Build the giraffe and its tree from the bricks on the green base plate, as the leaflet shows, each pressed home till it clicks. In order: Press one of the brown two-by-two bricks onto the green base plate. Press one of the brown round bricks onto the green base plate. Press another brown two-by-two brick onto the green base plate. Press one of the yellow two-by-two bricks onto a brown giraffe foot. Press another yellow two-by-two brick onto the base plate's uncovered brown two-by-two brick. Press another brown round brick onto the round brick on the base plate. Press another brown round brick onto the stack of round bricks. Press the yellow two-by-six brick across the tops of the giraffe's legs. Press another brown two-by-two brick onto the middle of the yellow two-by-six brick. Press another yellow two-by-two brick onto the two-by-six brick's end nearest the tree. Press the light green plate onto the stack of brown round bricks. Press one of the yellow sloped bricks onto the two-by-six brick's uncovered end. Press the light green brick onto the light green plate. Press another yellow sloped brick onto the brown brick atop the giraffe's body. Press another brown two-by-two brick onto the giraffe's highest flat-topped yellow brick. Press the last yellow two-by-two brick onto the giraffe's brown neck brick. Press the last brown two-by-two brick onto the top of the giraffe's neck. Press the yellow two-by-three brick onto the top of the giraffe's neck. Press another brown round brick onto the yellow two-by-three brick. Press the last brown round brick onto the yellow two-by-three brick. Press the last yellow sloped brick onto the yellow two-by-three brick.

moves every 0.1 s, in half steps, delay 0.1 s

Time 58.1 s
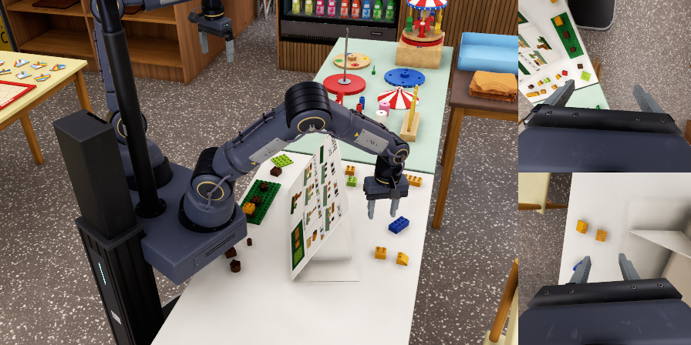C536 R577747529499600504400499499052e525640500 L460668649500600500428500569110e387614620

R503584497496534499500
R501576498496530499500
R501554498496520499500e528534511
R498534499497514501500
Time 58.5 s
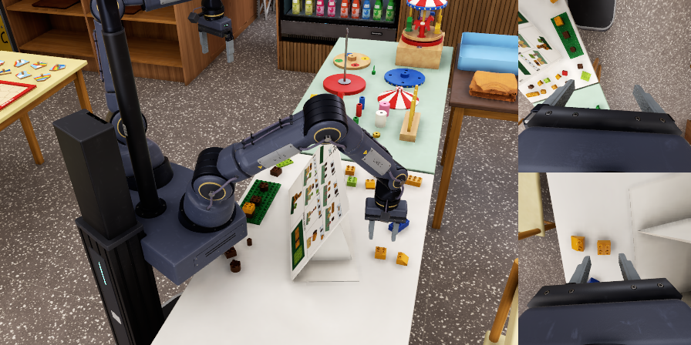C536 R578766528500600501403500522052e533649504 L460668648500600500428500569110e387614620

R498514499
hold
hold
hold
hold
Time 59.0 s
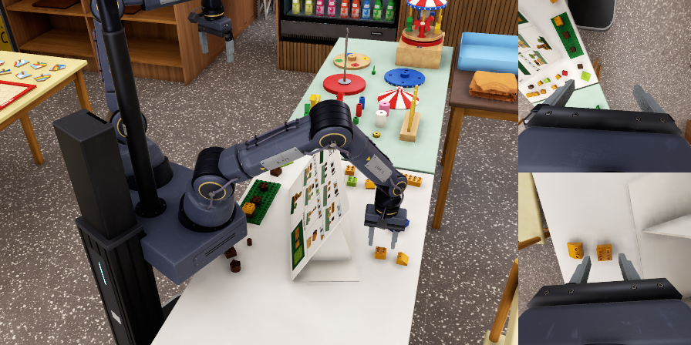C536 R578769528499600500404499527052e534650504 L460668648500600500428500569110e387614620

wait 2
R497498501
hold
R496496501
hold
R497498501
R498504499
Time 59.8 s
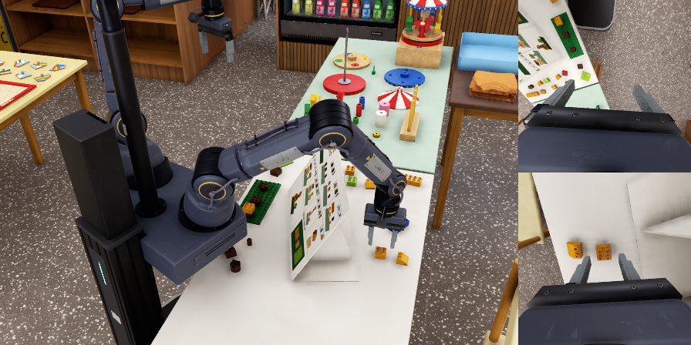C536 R578768529499600500404499527052e534650504 L460668648500600500428500569110e387614620

R498526499
R499546497501500498471
R498540499
R498520499
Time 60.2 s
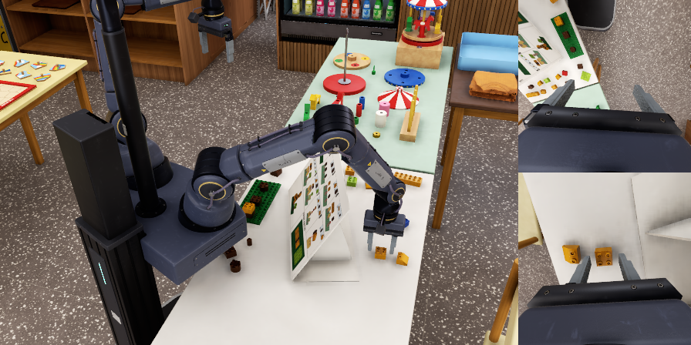C536 R578776528500600500404500527048e537655505 L460668649500600500428500569110e387614620

R498506499
R498500499
hold
R498500499498500499490
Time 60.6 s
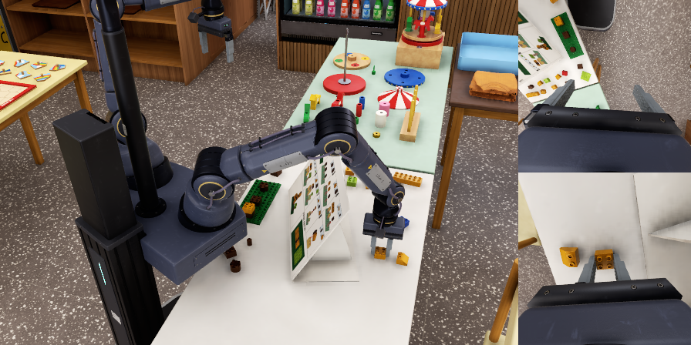C536 R578777529500600500404500527031e537655505 L460668649500600500428500569110e387614620

R498500499498500499490
R498496499
R498474499500496500500
R498446499500492500500
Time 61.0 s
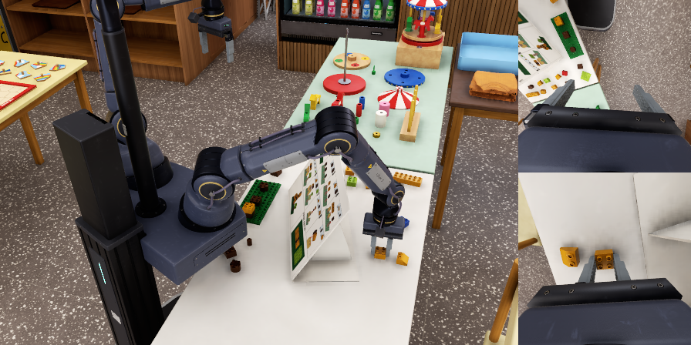C536 R578775529500600500403500525031e536654505 L460668649500600500428500569110e387614620

R496418501500486500500
R495396503500482500500
R492388504500480500500
R492390506499478502500
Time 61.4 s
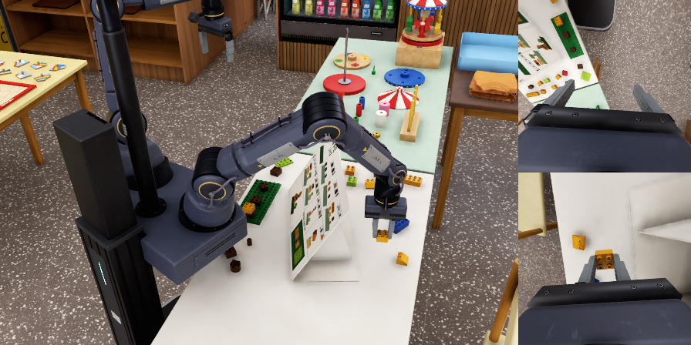C536 R577754529501600499401501513031e527641503 L460668648500600500428500569110e387614620

R491390510501478503500
R488388513502478501500
R483388514500478500500
R479392519500478500500
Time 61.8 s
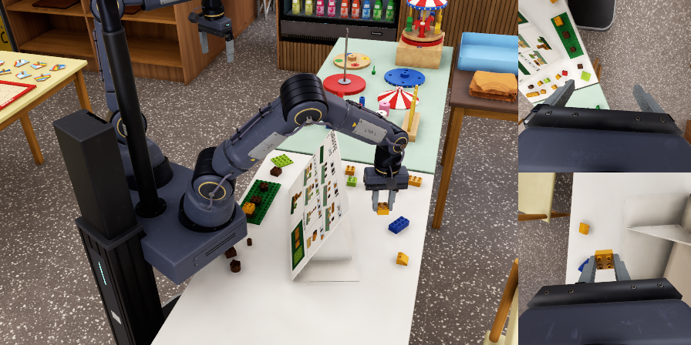C536 R575730531500600500400500496031e515630502 L460668648500600500428500569110e387614620

R475394526500478500500
R468398534500478500500
R457410543500480500500
R447426555500480500500
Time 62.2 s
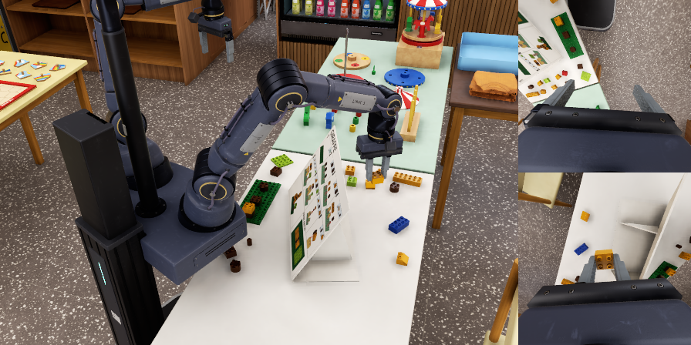C536 R568708539500600500402500480031e504622503 L460668649500600500428500569110e387614620

R437452568499478502500
R427474578499478502500
R421494578500478500500
R418504575500478500500
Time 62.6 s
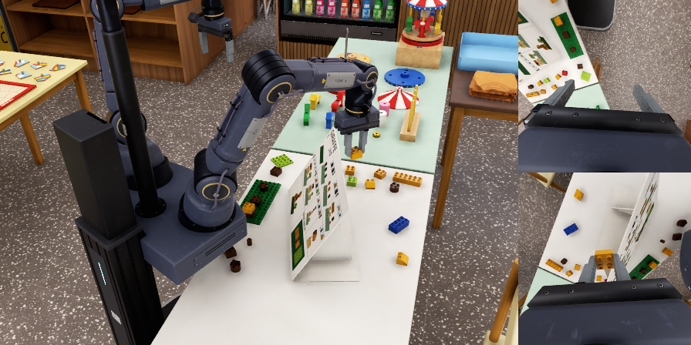C536 R554702555500600499407500464031e499619504 L460668649500600500428500569110e387614620

R414506574502478501500e501500504
R413506569502478501500
R411506562500480500500
R405506560500478500500
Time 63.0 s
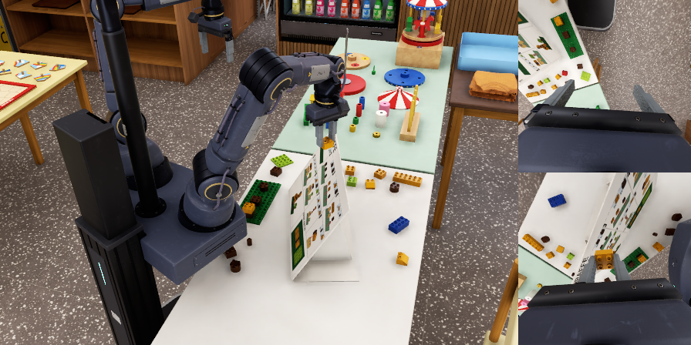C536 R534703571501600499414500449031e499618506 L460668649500600500428500569110e387614620

R405506554502478501500
R402506551501478503500
R400510544499480502500
R401518540500480500500
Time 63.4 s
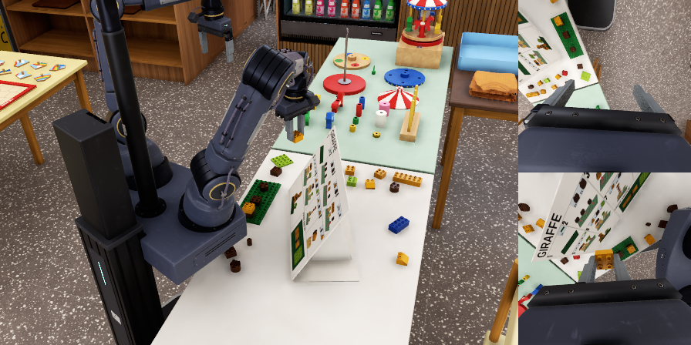C536 R513705582500600499424500435031e501619511 L460668649500600500428500569110e387614620

R408534538502478501500
R416552534501478503500
R430572528500478500500
R443588522500478500500
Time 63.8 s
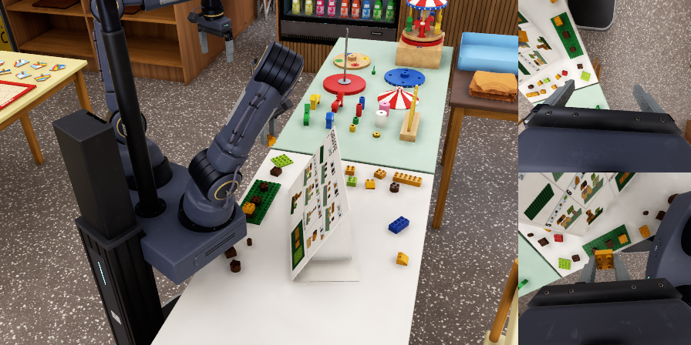C536 R495717590501600499436500423031e509622523 L460668649500600500428500569110e387614620

R457596516502480501500e547540576
R467602511502480501500
R477606507502478501500
R482606505500478500500
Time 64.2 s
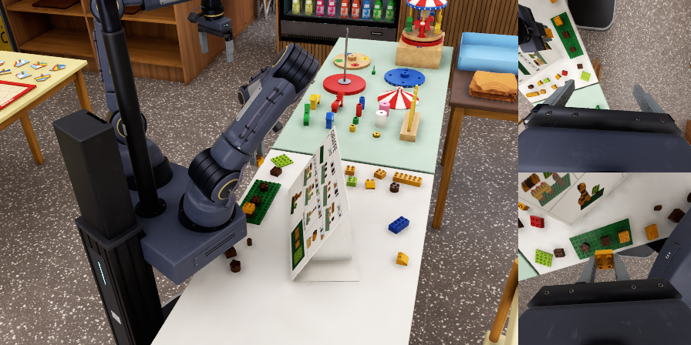C536 R487740593500600500449500414031e518632541 L460668649500600500428500569110e387614620

R489602503500480500500
R491600501502480501500
R496584501503484499500e517554560
R498564499501488498500
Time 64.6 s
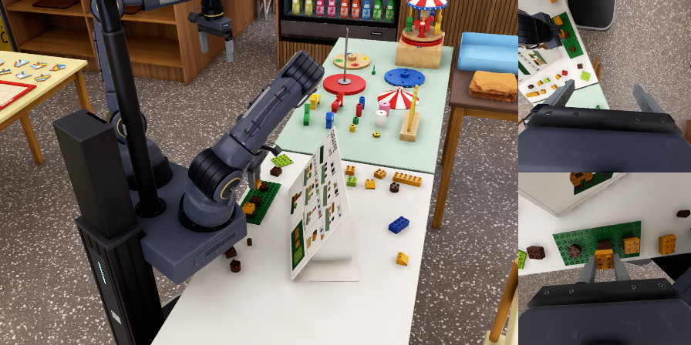C536 R485761594500600500462500407031e522644557 L460668649500600500428500569110e387614620

R499546497
R499528497500498500500
R500512500
R500502500
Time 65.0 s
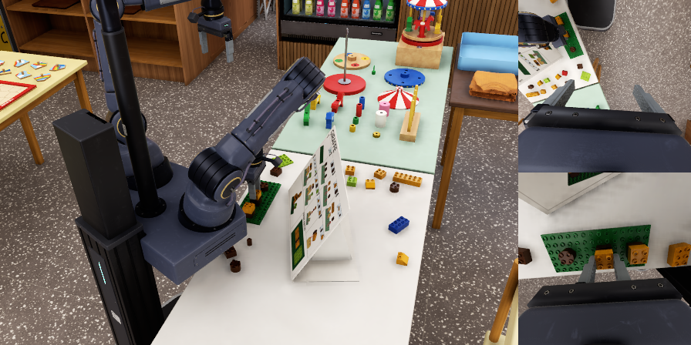C536 R485769594500600499465500406031e523650562 L460668649500600500428500569110e387614620

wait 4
R501500496
hold
hold
hold
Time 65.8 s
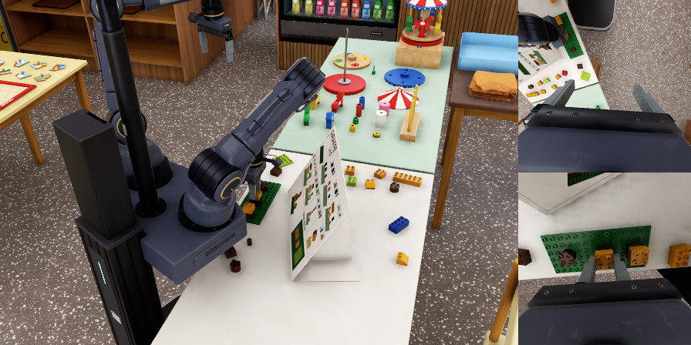C536 R486769594500600499465500406031e523650562 L460668649500600500428500569110e387614620

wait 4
R498500499
R498504499
R500508500
R501512498
R501514498
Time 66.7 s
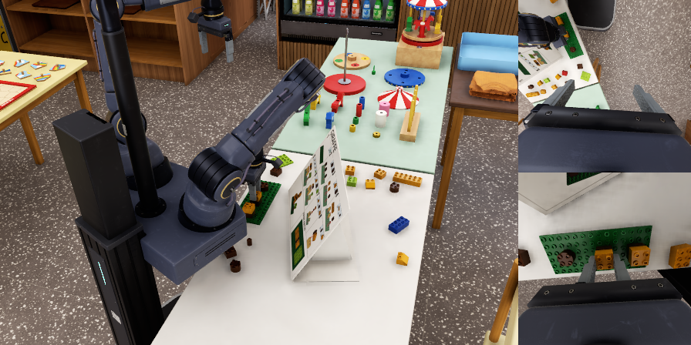C536 R486770594500600499465500406031e523650563 L460668649500600500428500569110e387614620

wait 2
R501504498500500500510
R501500498500500500511
R501498498
R498498499
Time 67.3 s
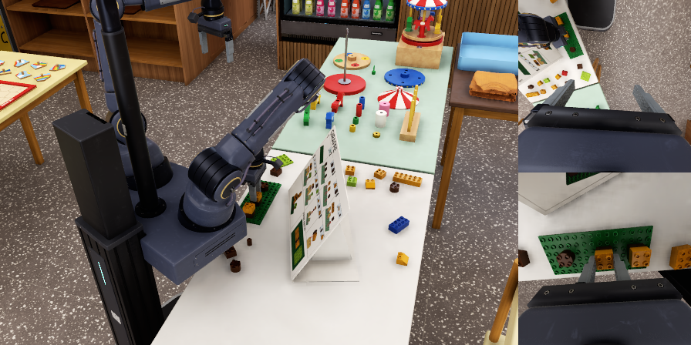C536 R486771594500600500465500406031e523651563 L460668649500600500428500569110e387614620

hold
R498494499 L496498501
R501476498 L489498522
R507460504500498500510 L479498546503500499500
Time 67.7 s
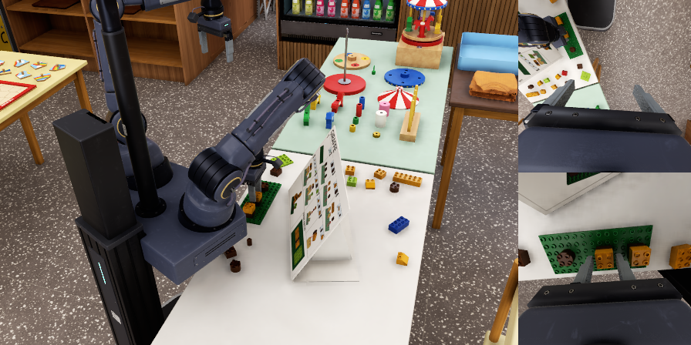C536 R486768594500600500465500406042e523649562 L459668651500600500428500569110e387614620

R534462525500492500500 L467500571504500495500
R560472548502488501500 L456498593506498495500
R567486553502488501500 L453498603506498495500
R560494544500488500500 L455500603506500495500
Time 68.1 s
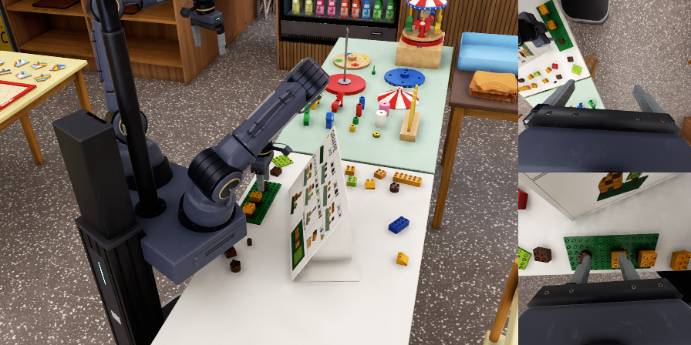C536 R496762602500600500472500404052e526648555 L451667670503600503427500569110e386615622

R542496532 L455498603506500495500
R526498519501496498500 L457498597506498495500
R512500508501496498500 L460498588506498495500
R504500501 L466498573
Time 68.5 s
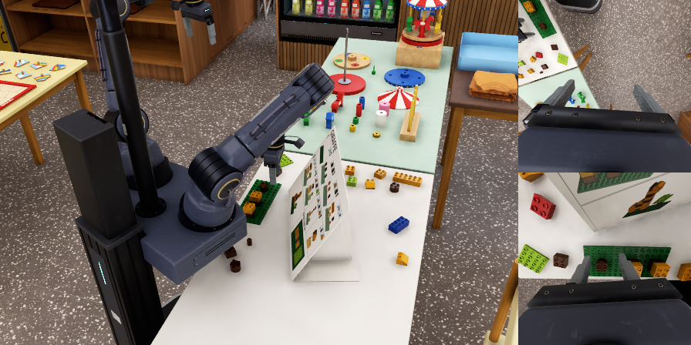C536 R503762607500600500477500403052e528651555 L442667692507600506427501568110e388617627

L474498555504500499500
L483500533
L492498512503500499500
hold
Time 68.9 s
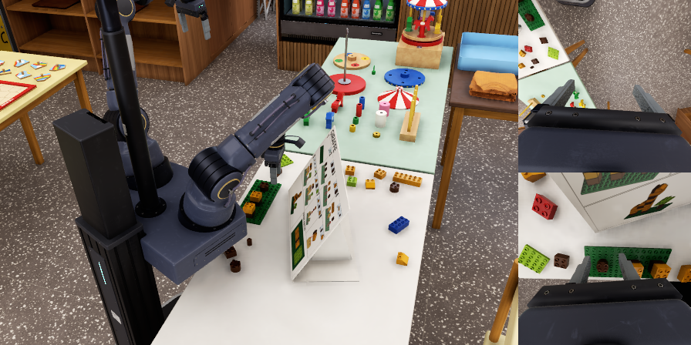C536 R503762607500600500477500403052e528651555 L437668700507599508427500569110e390619631

hold
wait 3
L499496496
hold
L499498496
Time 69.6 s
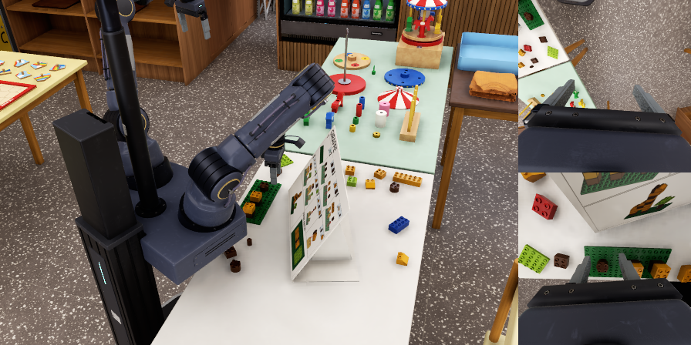C536 R503762607500600500477500403052e528651555 L438667700508599508427500569110e389619631

hold
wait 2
B500501497
B499504491
L499498497 B498507485
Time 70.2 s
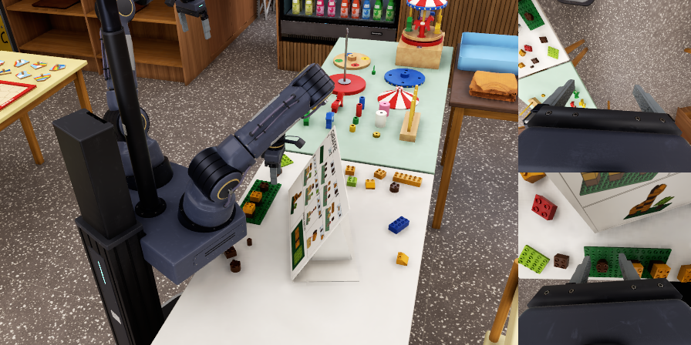C536 R504762607500600500476500403052e528651554 L439667700508599508428500569110e390619631

B498509479
B498511473
B498514466
B497516461
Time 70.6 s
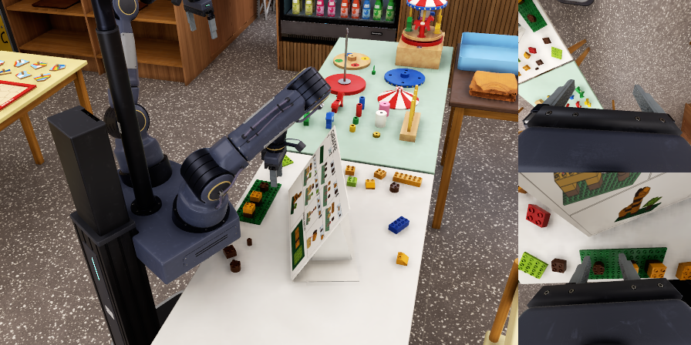C536 R504762602500600500468500405052e524651548 L447667701508599508434500575110e393619636

B496518456
B496520451
B496523445
B496525440
